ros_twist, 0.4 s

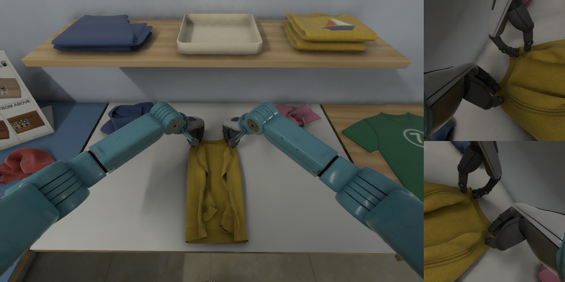R 604 -68 17, 0 0 -100, 88 47 0, 14, tips 14 30 124, 21 59 126, 4 59 125. L 607 58 17, 1 0 -100, -88 47 0, 14, tips 15 -31 124, 21 -60 126, 4 -60 125. Base. Head 0 50. Camera 142 0 564, 65 0 -76, 0 -100 0

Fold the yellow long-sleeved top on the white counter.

right_twist: {linear: {x: -0.003, y: -0.002, z: -0.001}, angular: {x: 0.00, y: 0.00, z: 0.00}}
right_gripper: {position: 0.001}
right_thumb: {thumb_x: -0.001, thumb_y: 0.014, thumb_z: 0.001}
right_index: {index_x: 0.000, index_y: -0.021, index_z: -0.002}
right_middle: {middle_x: 0.000, middle_y: -0.016, middle_z: 0.000}
left_twist: {linear: {x: -0.004, y: 0.004, z: -0.001}, angular: {x: 0.00, y: 0.00, z: 0.00}}
left_gripper: {position: 0.000}
left_thumb: {thumb_x: -0.002, thumb_y: -0.014, thumb_z: 0.001}
left_index: {index_x: 0.000, index_y: 0.019, index_z: -0.001}
left_middle: {middle_x: 0.000, middle_y: 0.015, middle_z: 0.000}
cmd_vel: {linear: {x: 0.000, y: 0.000}, angular: {z: 0.000}}
head: {pan: 0.00, tilt: 0.00}
